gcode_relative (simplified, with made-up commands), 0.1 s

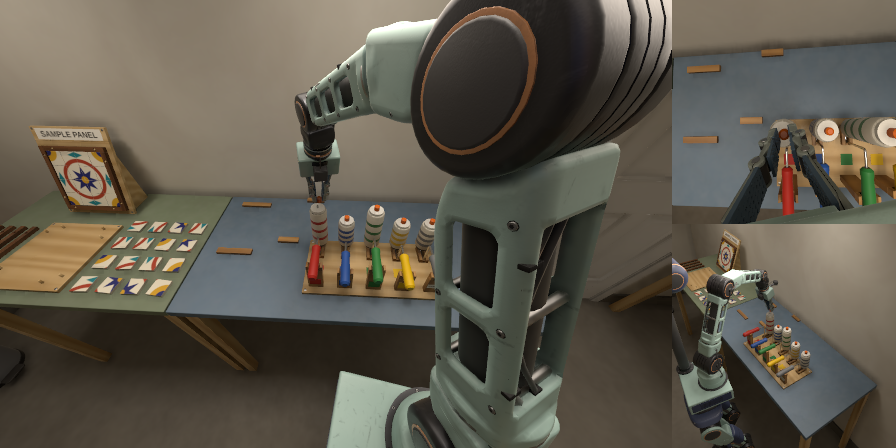R 507 311 258, 28 12 -95, 37 -93 0, 16. Base. Camera -1 152 675, 68 14 -72, 21 -98 0

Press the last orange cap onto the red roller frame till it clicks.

G91 G1 X-0.4 Y0.7 Z0.4 A0.0 B0.0 C0.0 S0.0
